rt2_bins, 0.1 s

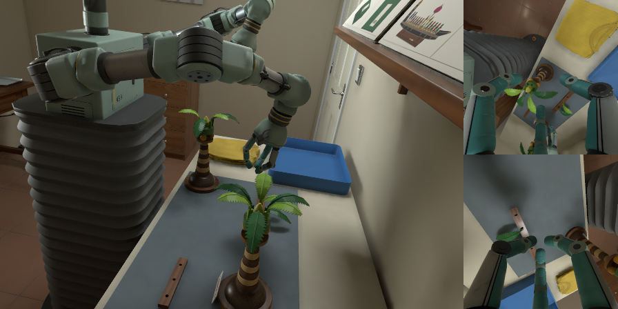R 533 -67 218, -27 1 -96, -64 74 19, 15, tips 0 -16 146, 13 8 146, -14 7 146. L 383 258 410, -32 -9 -94, 49 83 -25, 70, tips 0 43 146, 37 -21 147, -37 -21 146. Base. Camera 571 -909 648, -12 89 -43, 98 18 10

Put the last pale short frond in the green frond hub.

0 131 128 127 126 128 121 227 128 128 128 128 128 128 128 128 128 128 128 128 128 128 128 129 128 128 128 128 128 128 128 128 128 128 128 128
